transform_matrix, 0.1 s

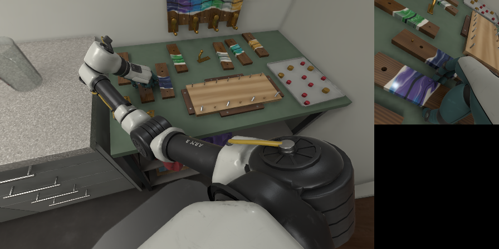R 598 -249 16, 17 -9 -98, -37 -93 2, 53, tips 15 12 124, 23 79 125, 6 81 125, -10 40 66, -22 39 60. Base. Head -39 54. Camera 86 -48 528, 40 -37 -84, -62 -78 5
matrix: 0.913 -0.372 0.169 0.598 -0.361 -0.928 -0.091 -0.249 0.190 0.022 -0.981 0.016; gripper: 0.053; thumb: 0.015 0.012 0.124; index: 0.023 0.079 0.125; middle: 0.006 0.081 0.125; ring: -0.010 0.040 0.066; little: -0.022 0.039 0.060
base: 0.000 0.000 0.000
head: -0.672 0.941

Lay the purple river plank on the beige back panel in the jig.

matrix: 0.913 -0.371 0.168 0.598 -0.361 -0.928 -0.089 -0.249 0.189 0.020 -0.982 0.015; gripper: 0.038; thumb: 0.015 0.011 0.124; index: 0.023 0.080 0.125; middle: 0.006 0.075 0.125; little: -0.021 0.039 0.060
